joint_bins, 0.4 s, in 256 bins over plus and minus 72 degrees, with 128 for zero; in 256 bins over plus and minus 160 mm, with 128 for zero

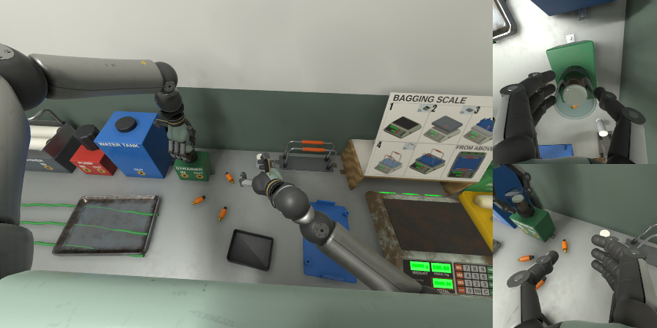R joints 7 29 -49 128 8 -60 115, 496 0 961, 73 39 -56, 48 -88 0, 52, tips 0 -36 145, 23 34 146, 0 34 146, -23 34 146. L joints 101 31 -125 78 -63 16 -58, 610 263 926, -1 0 -100, 96 -27 -1, 61, tips 0 40 145, 23 -38 147, 0 -39 147, -23 -38 146. Torso joints 798. Base. Head 3 54. Camera 128 5 1515, 58 3 -81, 5 -100 0

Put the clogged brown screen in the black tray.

128 128 128 128 128 128 128 106 128 128 128 128 128 128 128 128 128 128 128 128 129 127 126 129 129 128 54 93 128 121 128 128 131 128 128 135 128 128 132 128 128 128 128 128 128 128
